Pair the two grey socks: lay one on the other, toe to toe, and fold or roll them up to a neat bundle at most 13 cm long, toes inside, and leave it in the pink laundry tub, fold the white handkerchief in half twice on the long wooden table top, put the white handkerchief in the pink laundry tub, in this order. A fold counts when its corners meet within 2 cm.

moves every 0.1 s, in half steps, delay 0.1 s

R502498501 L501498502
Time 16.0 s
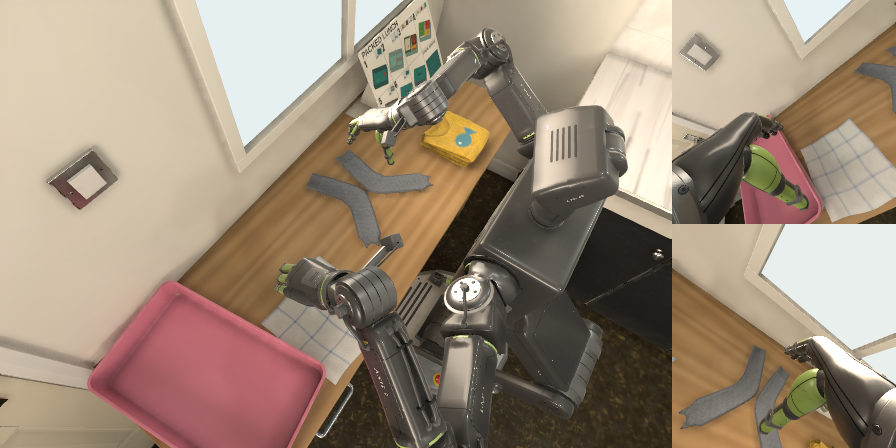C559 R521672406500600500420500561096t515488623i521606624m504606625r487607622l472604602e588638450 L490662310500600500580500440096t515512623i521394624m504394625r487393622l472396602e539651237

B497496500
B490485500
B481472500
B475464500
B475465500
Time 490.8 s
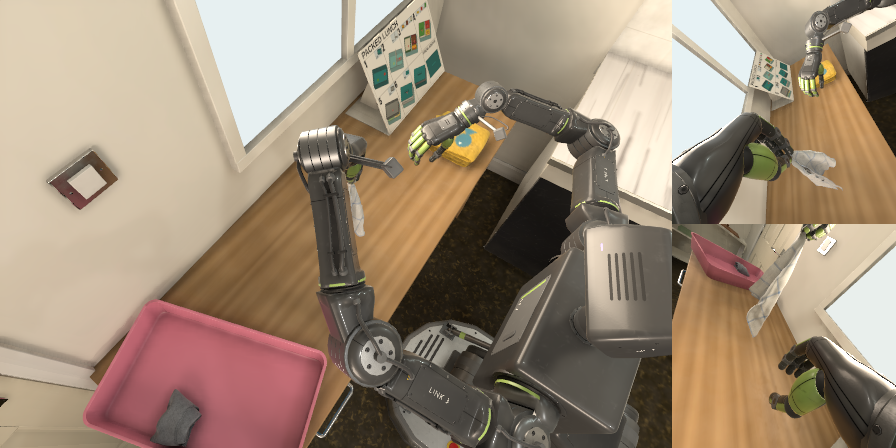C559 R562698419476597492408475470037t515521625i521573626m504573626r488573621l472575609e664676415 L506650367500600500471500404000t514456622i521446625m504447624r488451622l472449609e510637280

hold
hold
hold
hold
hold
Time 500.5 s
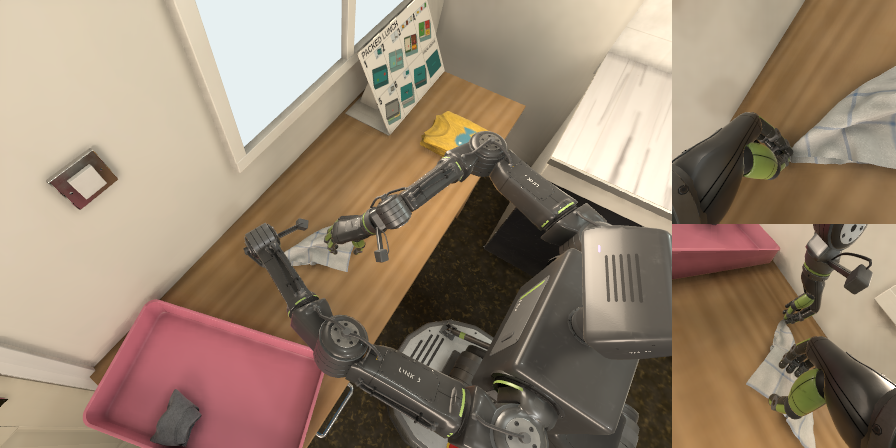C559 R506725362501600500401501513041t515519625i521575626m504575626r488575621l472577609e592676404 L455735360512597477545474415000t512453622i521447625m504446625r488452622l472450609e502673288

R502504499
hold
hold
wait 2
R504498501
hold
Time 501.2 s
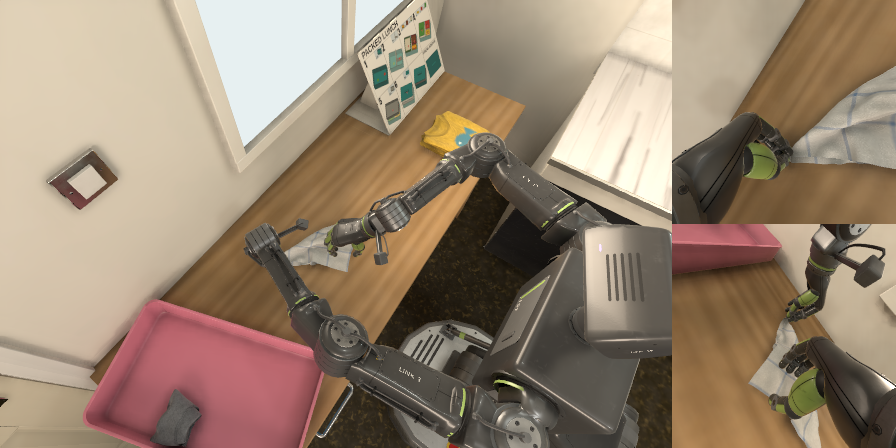C559 R506728362500600500401500512041t515519625i521575626m504575626r488575621l472577609e592677404 L455735360512597477545474415000t512453622i521447625m504446625r488452622l472450609e502672288

hold
hold
R493508496500506500500
R483520493500514500500
R481526492502516501500
R481528492501516502500
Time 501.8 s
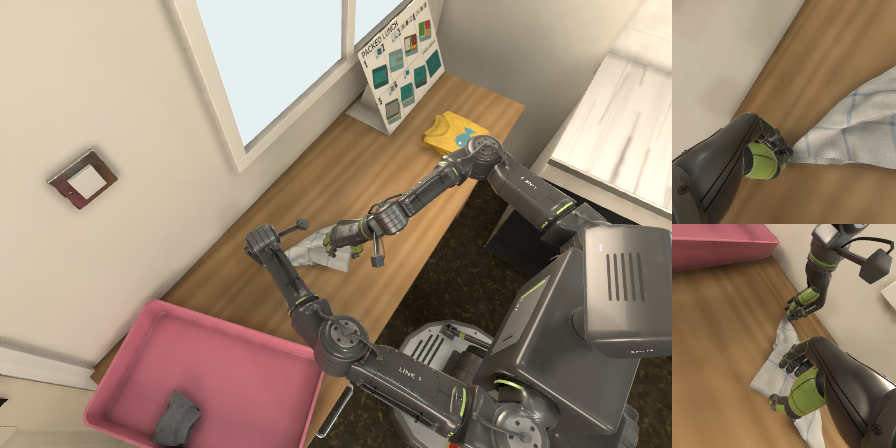C559 R504730362500600500402500517041t515519625i521575626m504575626r488575621l472577609e590678403 L455735360512597477545474415000t512453622i521447625m504446625r488452622l472450609e502672288

R489532495499512502500
R495532496500506500500
R498526499
R500520500
R502510499
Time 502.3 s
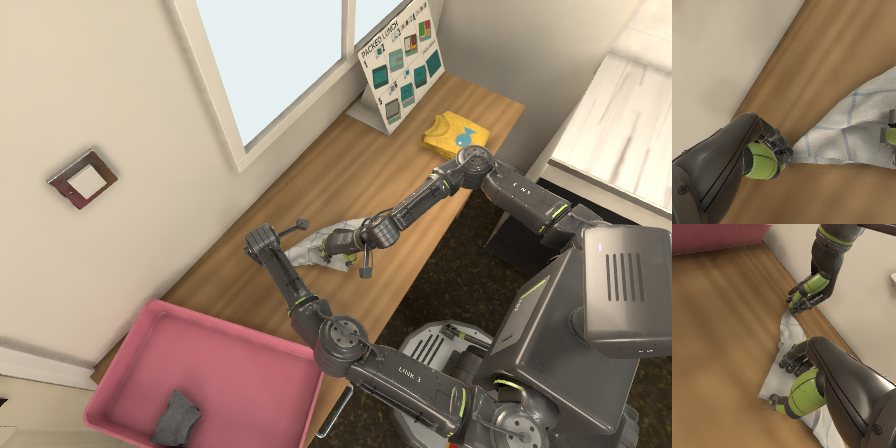C559 R501739361500600500403500526041t515519625i521575626m504575626r488575621l472577609e587683399 L455735360512597477545474415000t512453622i521447625m504446625r488452622l472450609e502672288

hold
hold
Rt500506500i500495500m500495500r500495500l500496500
hold
Ri500494500m500495500r500495500l500496500
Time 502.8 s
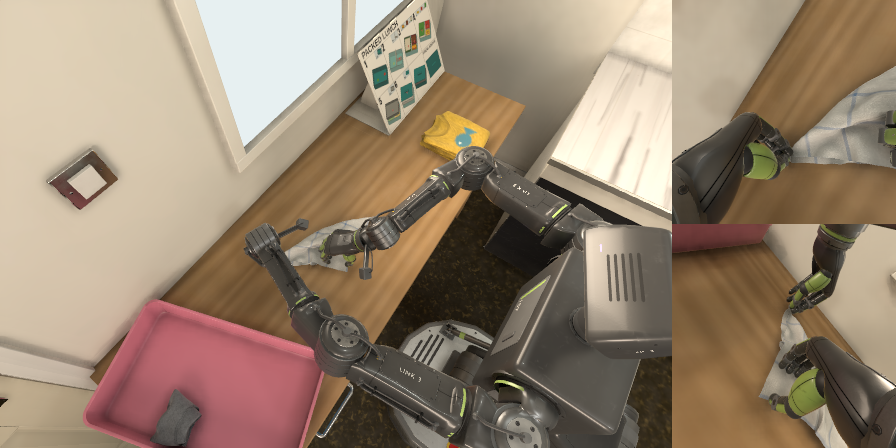C559 R501739360499600500403499526037t515521625i521573626m504573625r488573621l472575609e587684399 L455735360512597477545474415000t512453622i521447625m504446625r488452622l472450609e502672288

Rt500505500i500494500m500495500r500495500l500495500
Rt500505500i500494500m500495500r500495500
Rt500505500i500494500m500495500r500495500l501495500
Rt500505500i500494500m500494500r500495500l501494500
Rt500505500i500494500m500494500r500495500l500494500
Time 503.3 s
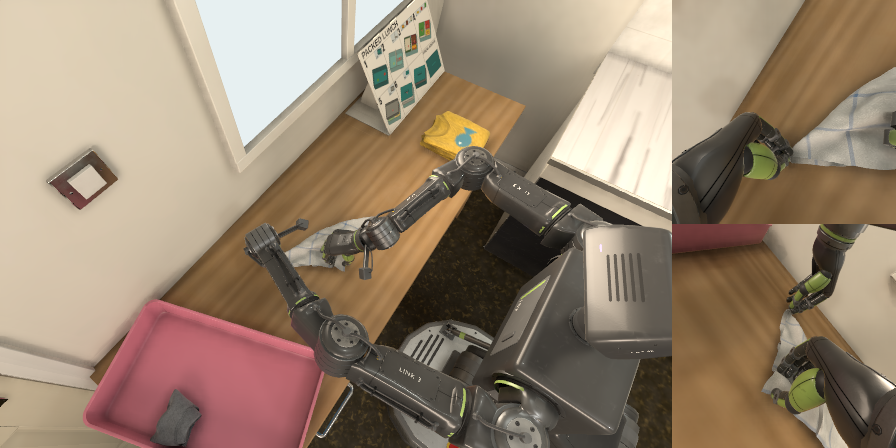C559 R501739360499600500403499526022t515528625i521566626m504565626r488565621l472568610e587684399 L455735360512597477545474415000t512453622i521447625m504446625r488452622l472450609e502672288

Rt500505500i500494500m500494500r500495500l500494500
Rt500505500i500494500m500494500r500495500l500494500
Rt500506500i500493500m500494500r500495500l500494500
Rt500506499i500493499m500494499r500495500l500494500
Rt500506499i500492499m500493499r500495500l500494500
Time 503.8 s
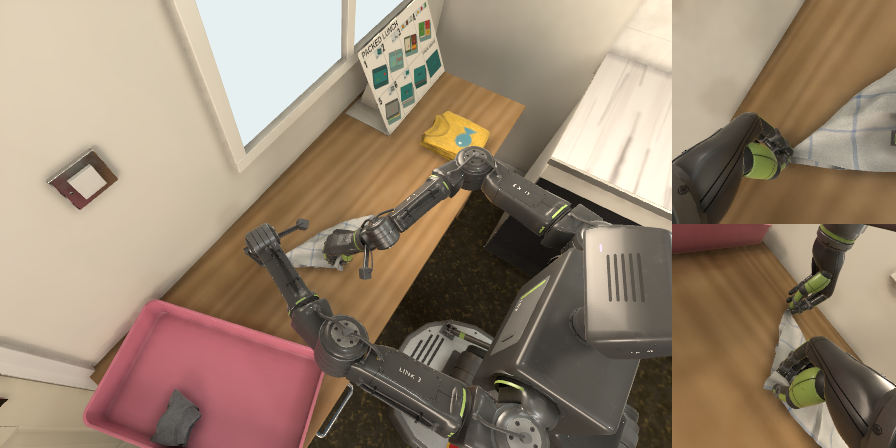C559 R500739360499600500403499526007t515535625i521558626m504557626r488557622l472558610e587684399 L455735360512597477545474415000t512453622i521447625m504446625r488452622l472450609e502672288

Rt500506499i500497499m500494499r500495500l500494500
Rm500494499r500495500l500494500
Rt500501499r500495500
Rt501511496i499491497m501496498r500495500
Rt502522491i499485495m501493496
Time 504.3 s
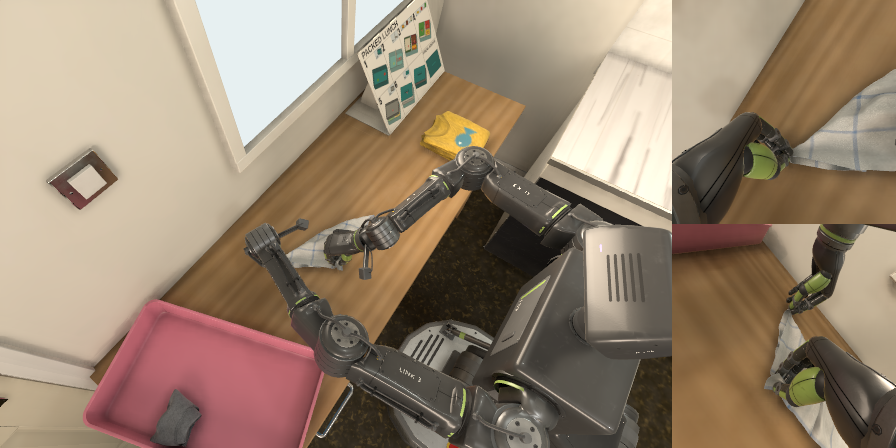C559 R500739360499600500403499526002t515537625i521556626m503552626r488549622l472550610e587684399 L455735360512597477545474415000t512453622i521447625m504446625r488452622l472450609e502672288

Rt503530487i499482493m501491495
Rt503528487
hold
hold
hold
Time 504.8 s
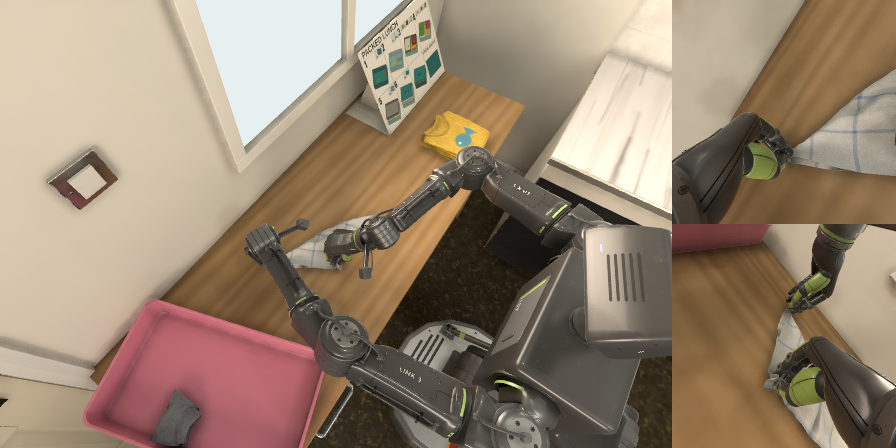C559 R501739361499600500403499526000t517539624i524553626m504553626r488547622l472549610e587684399 L455735360512597477545474415000t512453622i521447625m504446625r488452622l472450609e502672288

hold
Rt502528487
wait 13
R505506497
R505502497
R505494497
R504482499
R504470499e499476502
R502460499
R502456499
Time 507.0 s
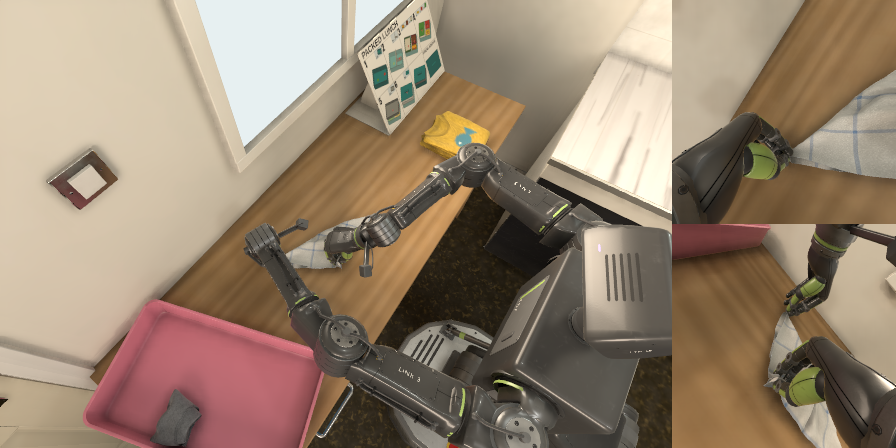C559 R501735361500600500403500526000t517539624i524554626m504553626r488547622l472549610e587681400 L455735360512597477545474415000t512453622i521447625m504446625r488452622l472450609e502673288

R502470499
hold
Lt504493497i499508497m500505498
Lt505490496i499509497
Lt505487495i499511496m501506498
Lt505485493i499512495m501506497
Lt506480491i499514494m501507497
R506508495 Lt506479489i499515493m501508496r500501500l500501500
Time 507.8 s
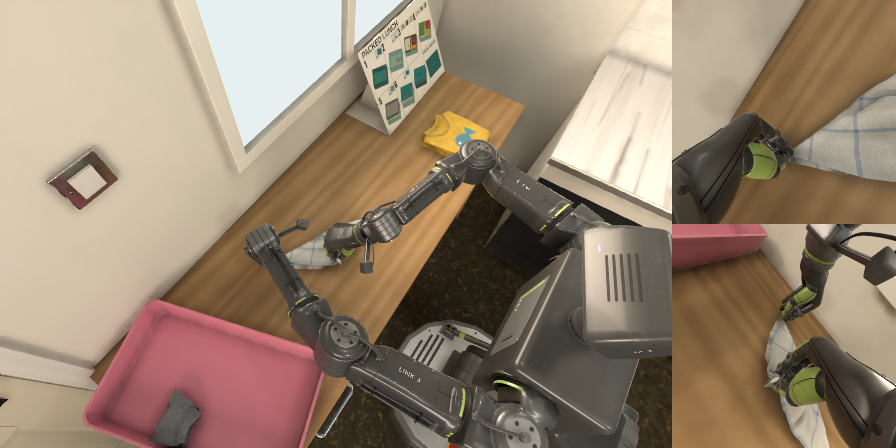C559 R501730360500600500403500526000t517539624i524554626m504553626r488547622l472549610e587678400 L455735360512597477545474415000t512453622i521447625m504447625r488452622l472450609e502673288

R511516493 Lt505483492i499513495m500507497
R511520491 L502498499t504488494i498510496m500507497
R511522491 Lt503496499i497504498m500505498
R510522488 Li498502499
R509518490
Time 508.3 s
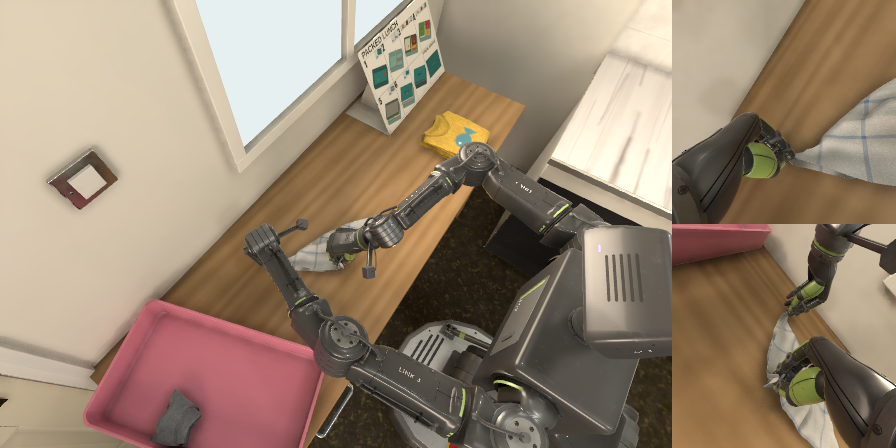C559 R503735359500600500403500526000t517539624i524553626m504553626r488547622l472549610e587680400 L455735360512597477545474415000t513449620i521453624m503446626r488453622l472451609e502673288

hold
R504502499 Lt504495498i500503499m501506497
Lt504492497i499504498m501507497
Lt505489495i499505497m501508496
Rt502527487r500501500 Lt506486493i499507497m501509496r500496500l501496500
Rt500517493i496492496m500498497r499507501l499506501 Lt506483491i499509496m501510495
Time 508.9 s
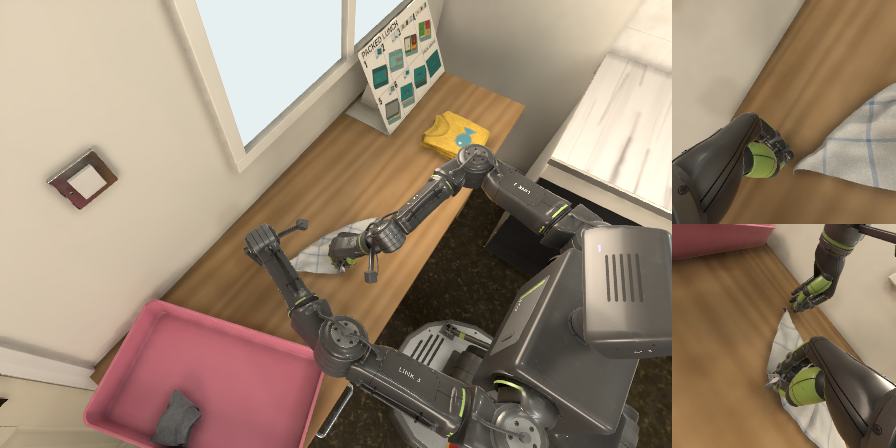C559 R504737358500600500403500526000t517539624i524553626m504553626r488547622l472549610e587682400 L455735360512597477545474415000t512449621i520453623m504445626r488453622l472451609e502673288

Rt499496499i497508500m500511500r499520502l498516501 Lt506482491l500497500
Rt498481500i498518500m500520500r499528501l499523500 Lt506485492i499507496
Rt499476501i499517500m500516500r500519499l501517499 Lt505494497i501503499m500507497
Rt499482501i499515499m500512499r501510498l501510499 Lt503502500i502498501m500504498
Rt500493500l502507499 Lt502506501i503496502m500503499
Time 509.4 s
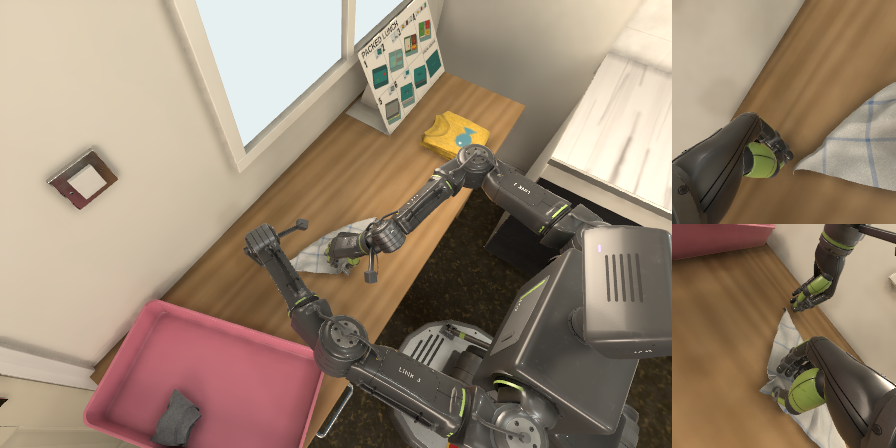C559 R504738358500600500403500526029t515525624i521568626m504570626r486572623l471571610e587682400 L455735360512597477545474415000t511449621i520454623m504445626r488449622l472447609e502673288

Rt500499500i500503500 Li502496502
Rr500501500
Rl500501500 Lt501504501i501496502
Lt501504501
Li501496502
hold
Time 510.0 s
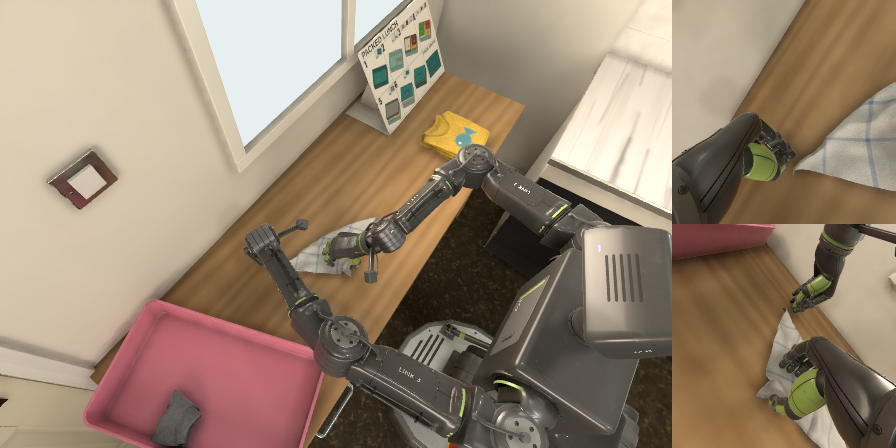C559 R504737358500600500403500526042t515518624i521575625m504576625r487576622l473578609e587682400 L455735360512597477545474415000t512452620i522453625m503446626r488449622l472447609e502673288

Li502496501
Lt500504501m500501500
hold
Li502494502
R502492499
R502486499
R500476500
R500468500 Li500499500m500501499
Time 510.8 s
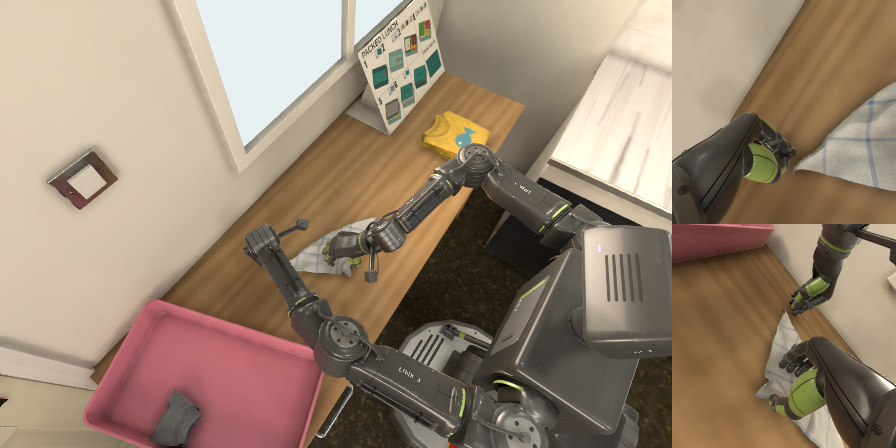C559 R504736357500600500403500526042t515518624i521575625m504576625r487576622l472578609e587681400 L455735360512597477545474415000t512455621i524449626m503447626r488449622l472447609e502673288

R502464501 Lt500497499i499502500m500502499
R506466502 Lt501487494i499507497m501505497
R525478514e520486516 Lt500493498i499503499m501503499
R543490523e534488527 Lt499503501i499498501m500501500
R534498518
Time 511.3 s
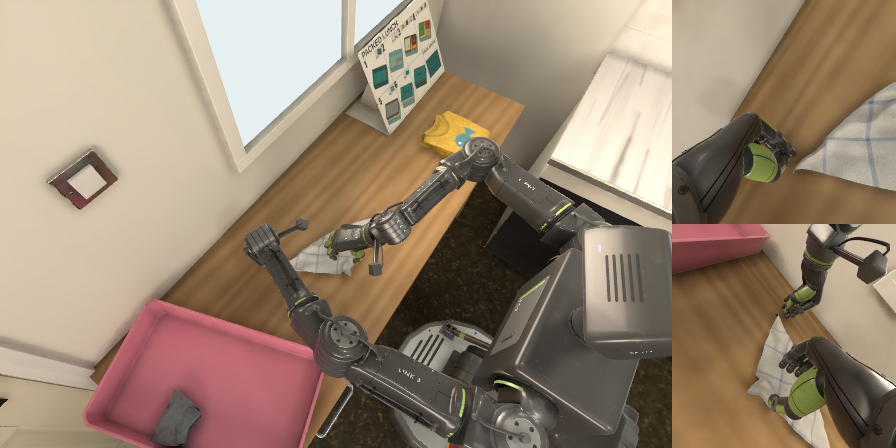C559 R507729359500600500403500526042t515518624i521575625m504576625r487576622l472578609e589677402 L455735360512597478545474415000t512453620i524451625m504447626r488449622l472447609e502672288

Lm500501499
hold
Lt500500501
R502498499
hold
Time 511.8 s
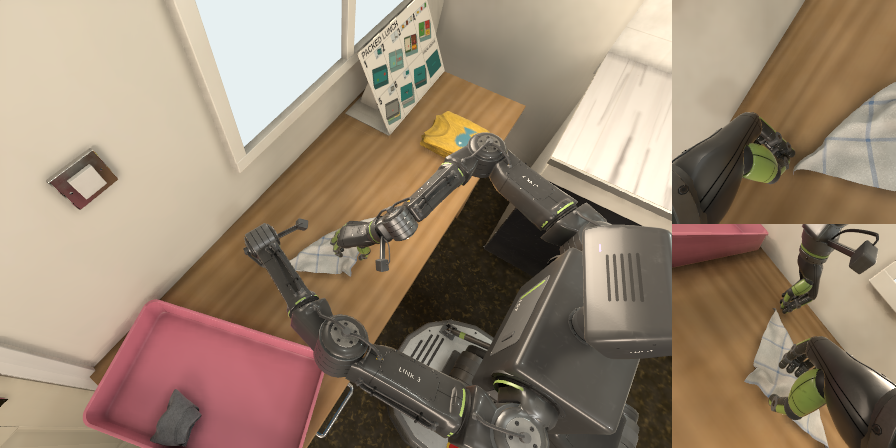C559 R510729361500600500403500526042t515518624i521575625m504576625r487576622l472578609e593677404 L455735360512597477545474415000t512455621i523450626m503447626r488449622l472447609e502673288

R498498493500502500500 L502486499t499503501i500498501m500499500r500498500l500498500
R488502484 L502466499t499513502i501490502m500491501r499491501l499490501
R482508476500504500500 L507446490502502501500t499524502i501482502m500479502r499480501l499480501
R479512471500504500500 L516432475506508502500t500524501i499478500m501486499r500478500l501484500
R483516474500504500500 L525436457509514505500t501516500i499484499m501488498r501486499l501490499
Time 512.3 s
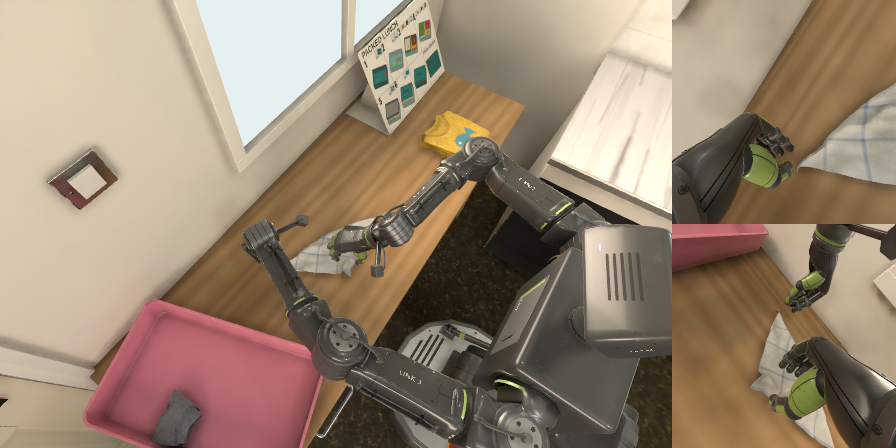C559 R507730357500600500404500528042t515518624i521575625m504576625r487576622l472578609e589677402 L456727358512597478544475414022t511471624i524437628m503433628r487435623l471433611e501669286

R490522485 L536454442513518506500t502507500i498492498r501493499l501492499
R496524493 L543470431517522505500
R499520498 L546476428519524506500t502500500m500498500r500499500
R500514500 L546478430517524505500t501500501l500499500e495494390
L541482439515522505500t501500501
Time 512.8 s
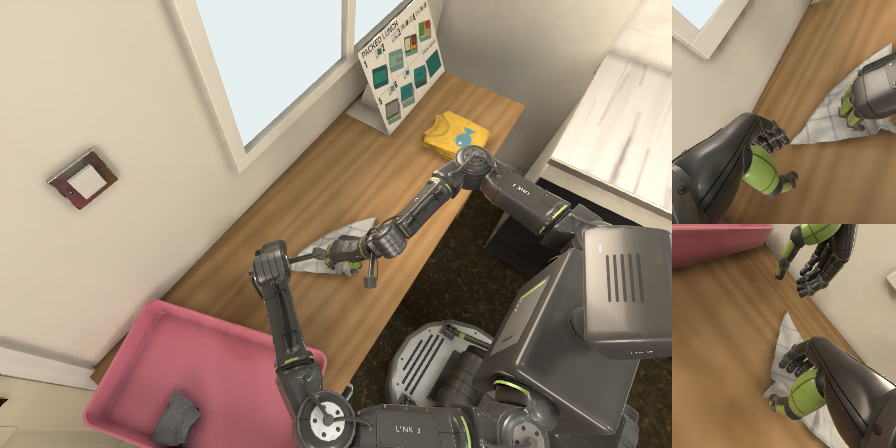C559 R504736354500600500404500529042t515518624i521575625m504576625r487576622l472578609e585681398 L466718342503600491527491404042t513482623i522425626m504425625r488424622l472422609e495661255

R504500501 L534486449512518503500
L526488460510514503500t501499500
L519490472506510502500t501499500
L510494486
Lt501500500
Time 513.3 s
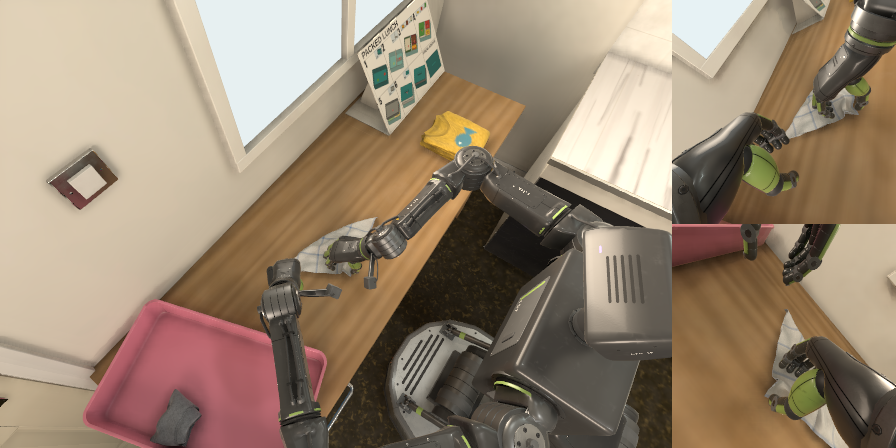C559 R504737354500600500404500529042t515518624i521575625m504576625r487576622l472578609e585682398 L473715331500600500514500401042t514482624i521425626m504425625r488424622l472422609e496662236

L502498501501500498500
hold
hold
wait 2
L503498503
hold
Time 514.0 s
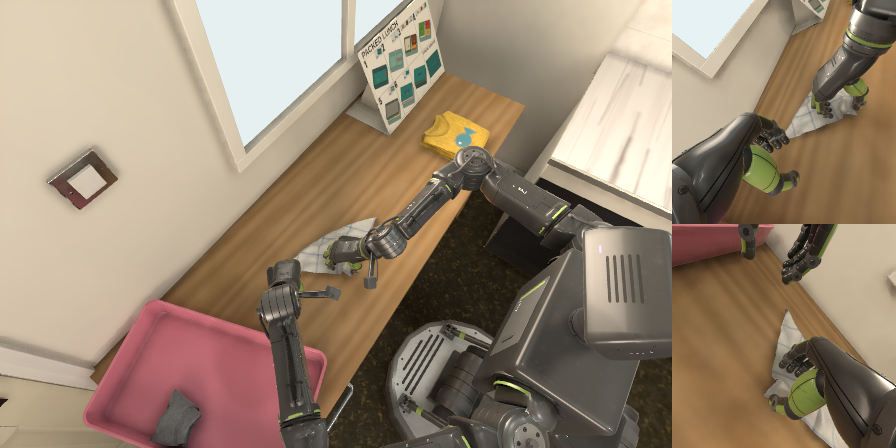C559 R504737354500600500404500529042t515518624i521575625m504576625r487576622l472578609e585682398 L473715331501600500514500401042t515482624i521425626m504425625r488424622l472422609e496662235

L504498501
hold
hold
Rt500504500i500496500m500497500r500496500l500497500
Rt500505500i500495500m500496500r500495500l500495500
Rt500505500i500495500m500496500r500495500
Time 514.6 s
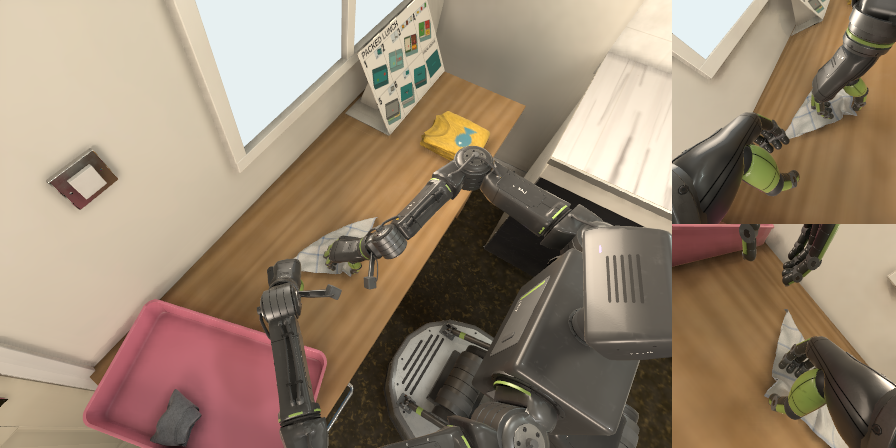C559 R504737354500600500404500529038t515520624i521573625m504574625r487573622l472576609e585682398 L474715332501600500514500401042t515482624i521425626m504425625r488424622l472422609e496662236

Rt500504500i500495500m500496500r500495500l500495500
Rt500504500i500495500m500496500r500495500l500495500
Rt500504500i500495500m500496501r500495500l500495500
Rt500504500i500495500m500496501r500495500l500495500
Rt500504500i500495500m500495500r500495500l500495500
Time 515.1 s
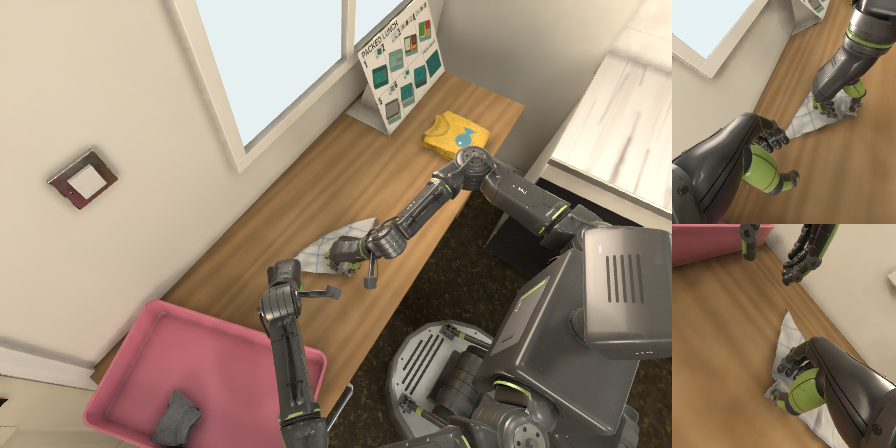C559 R504737354500600500404500529025t515527624i521565626m504568625r487565622l472568609e585682398 L474715332501600500514500401042t515482624i521425626m504425625r488424622l472422609e496662236

Rt500504500i500494500m500494500r500495500l500495500
Rt500504500i500494500m500494500r500495500l500495500
Rt500504500i500494500m500495500r500495500l500495500
Rt500505500i500494500m500494500r500495500l500494500
Rt500505500i500494500m500494500r500495500l500494500
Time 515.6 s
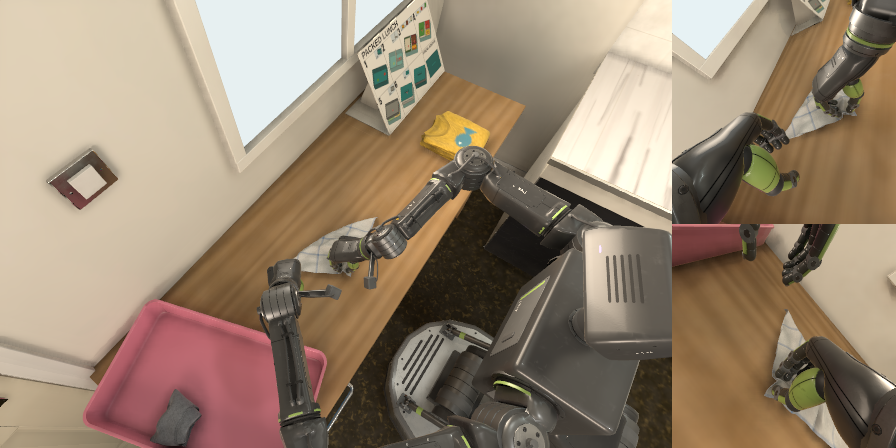C559 R504737354500600500404500529010t515533624i521556626m504559626r487558622l472560609e585682398 L474715332501600500514500401042t515482624i521425626m504425625r488424622l472422609e496662236

Rt500505500i500494500m500494500r500495500l500494500
Rt500505500i500493499m500494500r500494500l501494500
Rt499505500m500494499r500494500l501494500
Rt499506500m500494500r500495500
Rt500508500
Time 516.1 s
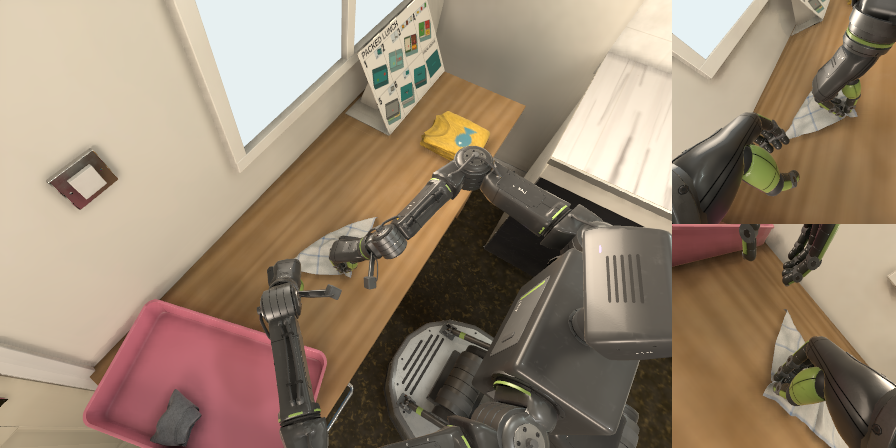C559 R504737354500600500404500529000t515537625i521550626m504550626r487549622l472550610e585682398 L474715332501600500514500401042t515482624i521425626m504425625r488424622l472422609e496662236

Rt501508498m500498499
Rt502519493i499490496m501495497
Rt503531487i498483493m501491495
Rt504535485i497481492m501490495
hold
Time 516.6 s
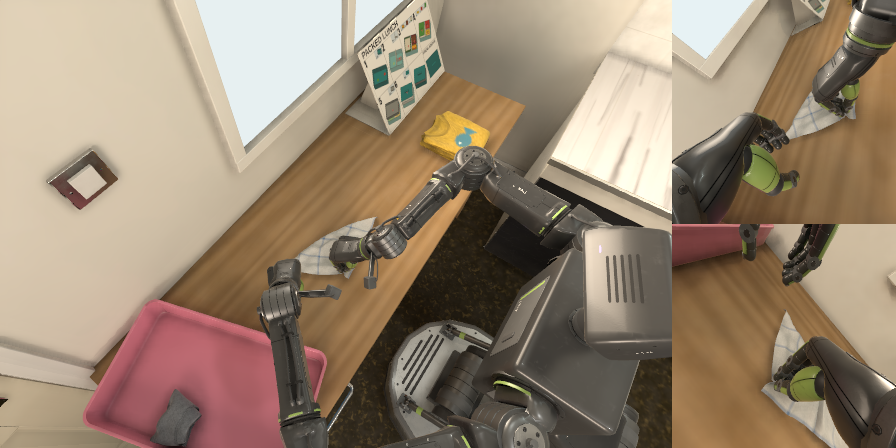C559 R504737354500600500404500529000t514541625i521550626m503548626r487547622l473549609e585682398 L474715332501600500514500401042t515482624i521425626m504425625r488424622l472422609e496662236

hold
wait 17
R502492501
R502486501
R502478499
R502470499
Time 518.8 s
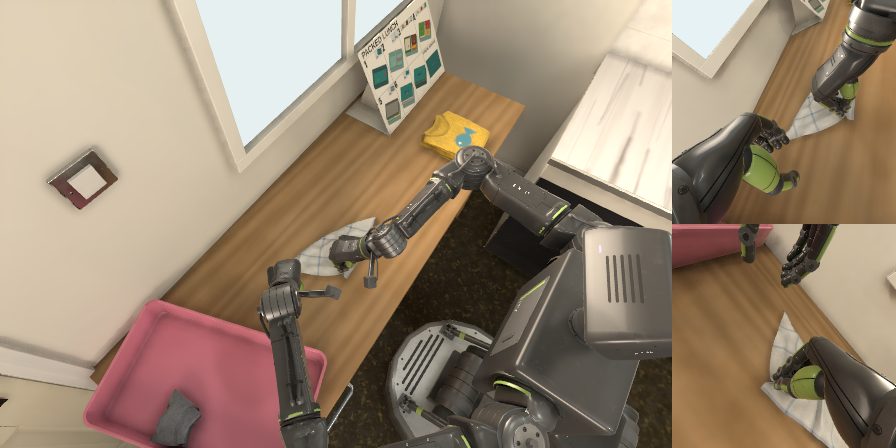C559 R504736354500600500404500529000t515542626i523550626m503546625r487547622l473549609e585681398 L474715332501600500514500401042t515482624i521425626m504425625r488424622l472422609e496662236

R502466501e498476499
R504466501
R504476501
hold
hold
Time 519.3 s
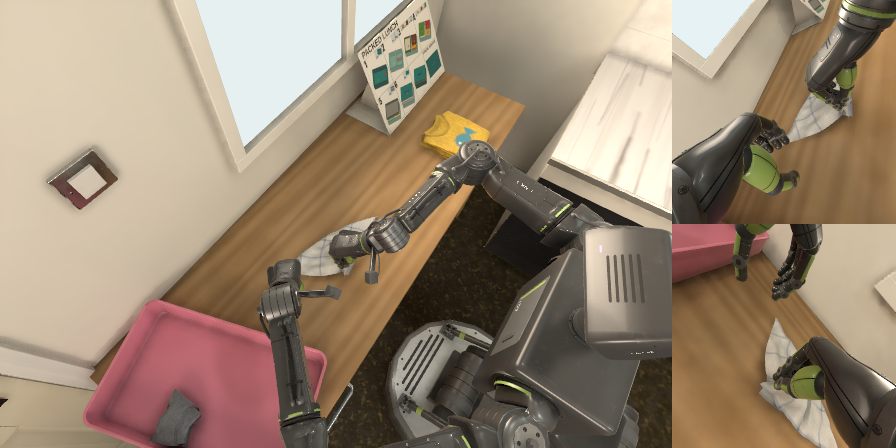C559 R504728354500600500404500529000t515542626i523550626m503546625r487547622l473549609e586677399 L474715332501600500514500401042t515482624i521425626m504425625r488424622l472422609e496662236

hold
hold
R497482510
R492464519
R488452526
R485450531
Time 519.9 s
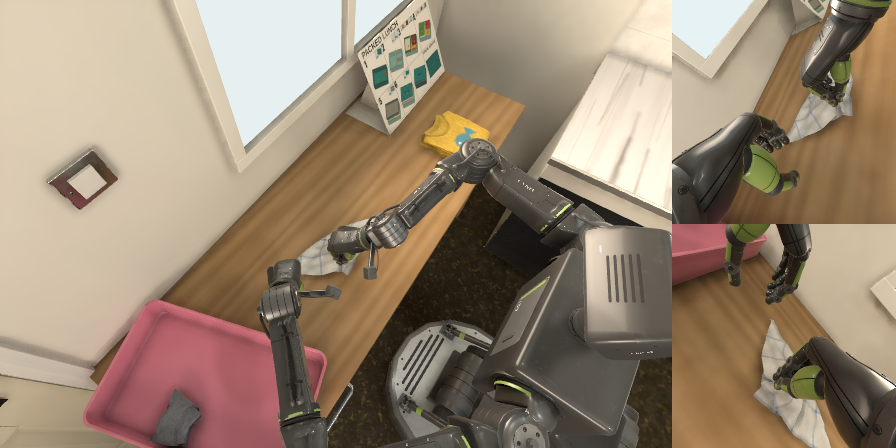C559 R503725356500600500404500529000t515542626i523550626m503546625r487547622l473549609e586675399 L474715332501600500514500401042t515482624i521425626m504425625r488424622l472422609e496662236

R483452537500502500500
R480456538500504500500
R477464541500506500500
R474470546500508500500
R473476548501508502500e490484491
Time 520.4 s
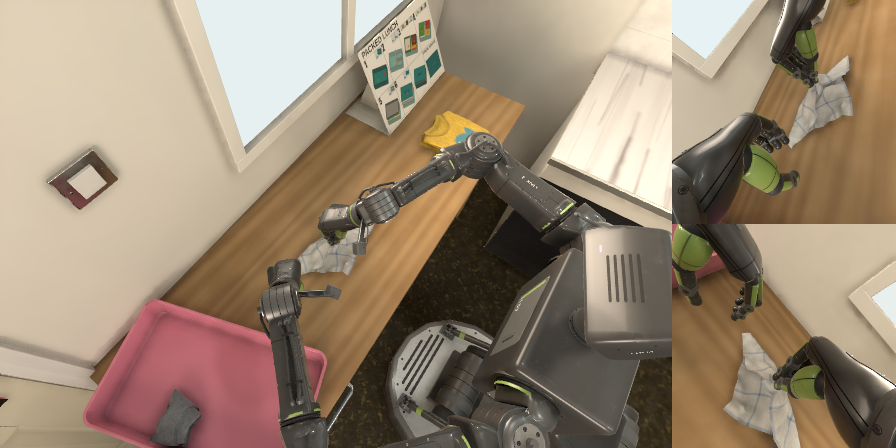C559 R497713366501600500405501532000t515542626i523550626m503546625r487547622l473549609e586670399 L474715332501600500514500401042t515482624i521425626m504425625r488424622l472422609e496662236

R471482548501508502500
R471492550501508502500
R471500550501508502500
R473510550501508504500
R473518548503508505500
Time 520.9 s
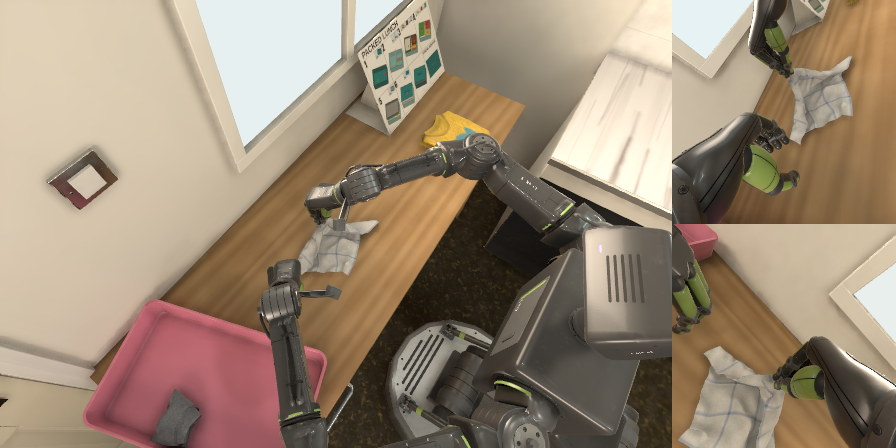C559 R488710380500600500408500539000t515542625i523550626m503546625r487547622l473549609e584669396 L474715332501600500514500401042t515482624i521425626m504425625r488424622l472422609e496662235

R475522549503508505500
R474522546503508505500
R474526545503508505500
R477530543503506505500
R480536540501508504500
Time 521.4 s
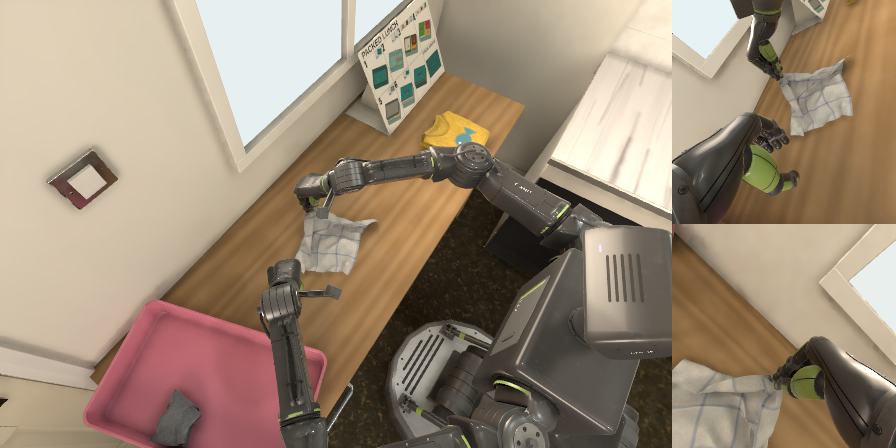C559 R480716393496600502411496545000t515542625i523550626m503546625r487547622l473549609e580673393 L474715332501600500514500401042t515482624i521425626m504425625r488424622l472422609e496662235

R481540536501508504500
R481542536503508505500
R482540534503508503500
R482540532501506502500
R483538528501504502500
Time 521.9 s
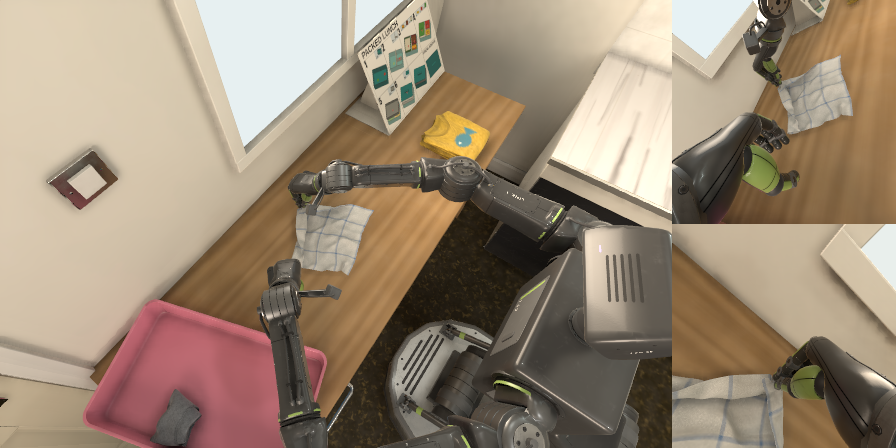C559 R474728403494600504415493551000t515542625i523550626m503546625r487547622l473549609e575680387 L474715332501600500514500401042t515482624i521425626m504425625r488424622l472422609e496662235

R489532522
R494522515
R499512510
hold
hold
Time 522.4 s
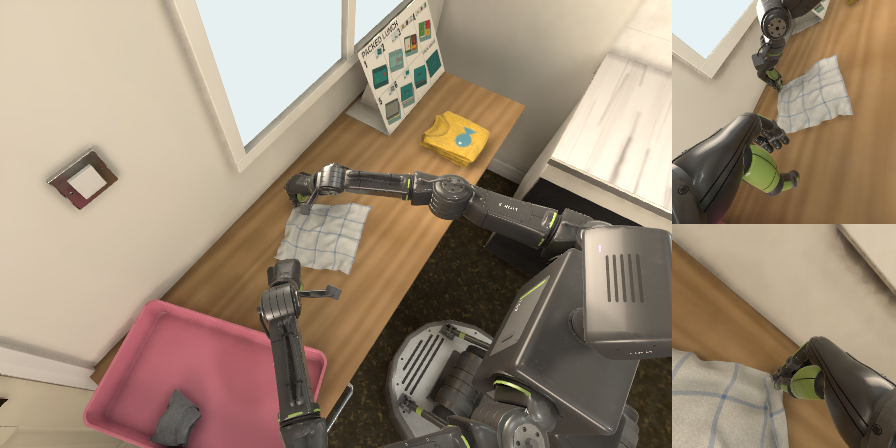C559 R470736409493600504415492553000t515542625i523550626m503546625r487547622l473549609e569684378 L474715332501600500514500401042t515482624i521425626m504425625r488424622l472422609e496662235

hold
hold
hold
hold
R506496500
